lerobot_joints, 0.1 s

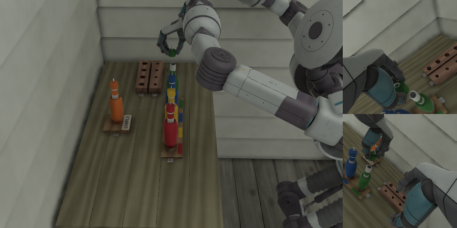R joints -19 87 83 104 98 -82 -2, 591 -591 351, 0 0 -100, 96 27 0, 60, tips 21 18 153, 34 98 154, 9 98 154. L joints 143 -12 -88 75 70 -88 82, 692 -398 309, 1 1 -100, -99 11 -1, 24, tips 21 -35 153, 34 -80 154, 9 -80 154. Torso joints 309. Base. Camera 625 1314 1240, 3 -80 -60, -100 -4 0
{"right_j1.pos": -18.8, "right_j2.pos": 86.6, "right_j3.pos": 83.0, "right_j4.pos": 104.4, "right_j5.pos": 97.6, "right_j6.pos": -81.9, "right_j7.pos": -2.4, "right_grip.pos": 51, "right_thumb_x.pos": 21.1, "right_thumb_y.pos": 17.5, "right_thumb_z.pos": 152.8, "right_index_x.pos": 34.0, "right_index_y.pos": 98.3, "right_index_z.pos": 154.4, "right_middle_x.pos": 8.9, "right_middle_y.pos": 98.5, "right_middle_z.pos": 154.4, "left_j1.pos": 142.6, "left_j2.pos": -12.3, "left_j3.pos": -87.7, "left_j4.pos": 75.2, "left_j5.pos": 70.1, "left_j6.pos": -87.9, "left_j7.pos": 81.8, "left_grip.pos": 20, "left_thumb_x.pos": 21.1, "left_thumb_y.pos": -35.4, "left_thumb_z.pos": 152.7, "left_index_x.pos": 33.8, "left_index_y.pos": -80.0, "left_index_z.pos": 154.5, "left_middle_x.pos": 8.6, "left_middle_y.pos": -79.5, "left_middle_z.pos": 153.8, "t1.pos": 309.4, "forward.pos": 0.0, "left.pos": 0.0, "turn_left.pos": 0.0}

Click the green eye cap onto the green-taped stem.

{"right_j1.pos": -18.7, "right_j2.pos": 86.6, "right_j3.pos": 83.1, "right_j4.pos": 104.4, "right_j5.pos": 97.7, "right_j6.pos": -81.9, "right_j7.pos": -2.4, "right_grip.pos": 51, "right_thumb_x.pos": 21.2, "right_thumb_y.pos": 17.3, "right_thumb_z.pos": 152.8, "right_index_x.pos": 33.9, "right_index_y.pos": 98.5, "right_index_z.pos": 154.4, "right_middle_x.pos": 8.8, "right_middle_y.pos": 98.5, "right_middle_z.pos": 154.3, "left_j1.pos": 141.5, "left_j2.pos": -12.8, "left_j3.pos": -88.9, "left_j4.pos": 75.9, "left_j5.pos": 69.1, "left_j6.pos": -86.9, "left_j7.pos": 83.8, "left_grip.pos": 8, "left_thumb_x.pos": 24.2, "left_thumb_y.pos": -59.6, "left_thumb_z.pos": 145.1, "left_index_x.pos": 31.8, "left_index_y.pos": -66.6, "left_index_z.pos": 150.5, "left_middle_x.pos": 8.1, "left_middle_y.pos": -68.3, "left_middle_z.pos": 149.2, "t1.pos": 308.6, "forward.pos": 0.0, "left.pos": 0.0, "turn_left.pos": 0.0}
